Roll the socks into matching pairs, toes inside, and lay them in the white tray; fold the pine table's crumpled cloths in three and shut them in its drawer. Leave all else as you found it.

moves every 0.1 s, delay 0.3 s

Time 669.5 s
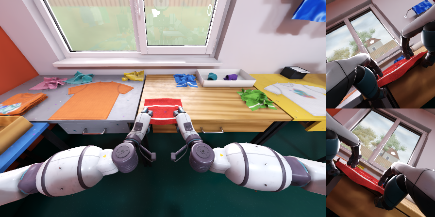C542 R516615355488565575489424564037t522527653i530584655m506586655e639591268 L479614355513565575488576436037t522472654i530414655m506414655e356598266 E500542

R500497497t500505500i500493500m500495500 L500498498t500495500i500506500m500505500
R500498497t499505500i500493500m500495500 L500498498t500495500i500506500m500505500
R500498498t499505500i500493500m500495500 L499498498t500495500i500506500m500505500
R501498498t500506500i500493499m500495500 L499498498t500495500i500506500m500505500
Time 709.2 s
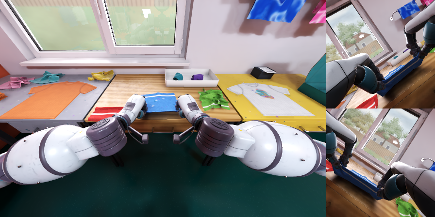C542 R517592350490579560487439578000t521551654i530566655m506563655e640581274 L475591350511579560485561422000t522454654i530438655m506441654e354590270 E500542

hold
R500492500498500500500 L500491500498500500500
R500482500496500500500 L500482500496500501500
R499470501494500499500 L500470501493500501500
R499463501491500498500e494473523 L501462501491500501500e508477529
R499454501490500498500e492466527 L501454501490500502500e510470534
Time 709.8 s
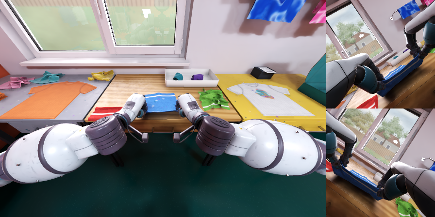C542 R517588350490581558487441579000t521551654i530566655m506563655e640579275 L475588350511581558485559421000t522454654i530438655m506441654e354589273 E500542

R499450501490500498500e490464527 L501450501490500502500e513467535
R499448500490500499500e489464525 L501448501490500502500e515466535
R499448500490500499500e488464524 L500448500490500502500e516466533
R500449500490500498500e487465523 L501449500490500501500e517465531
